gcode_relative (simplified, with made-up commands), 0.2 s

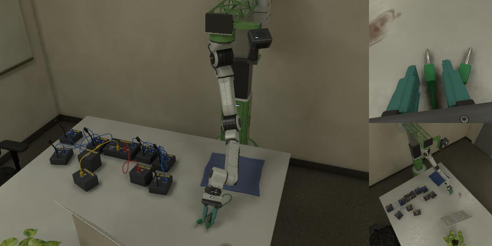R 967 133 26, 79 4 -62, 5 -100 0, 34. Base. Camera 2141 511 1314, -79 -33 -51, -36 93 -3

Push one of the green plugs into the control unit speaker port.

G91 G1 X1.5 Y0.7 Z-5.7
